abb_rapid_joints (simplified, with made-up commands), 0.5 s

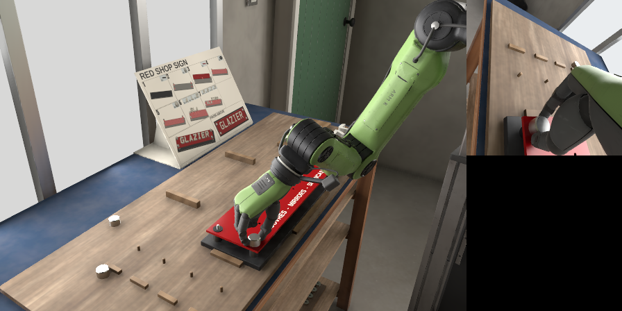R joints 8 20 117 -93 22, 489 -300 67, -5 -12 -99, 93 -36 0, 8, tips 15 31 125, 17 64 126, 6 44 70, -10 41 62. Torso joints 739. Base. Camera 982 127 579, -63 -63 -45, -71 71 1
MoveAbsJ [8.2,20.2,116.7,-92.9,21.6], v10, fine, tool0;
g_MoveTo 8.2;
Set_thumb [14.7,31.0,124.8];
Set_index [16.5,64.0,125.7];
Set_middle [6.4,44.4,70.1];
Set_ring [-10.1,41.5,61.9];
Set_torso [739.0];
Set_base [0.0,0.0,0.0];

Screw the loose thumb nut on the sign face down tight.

g_MoveTo 14.9;
Set_thumb [8.4,26.9,124.0];
Set_index [22.4,67.3,125.2];
Set_middle [6.4,44.4,69.3];
Set_ring [-10.1,41.5,62.0];
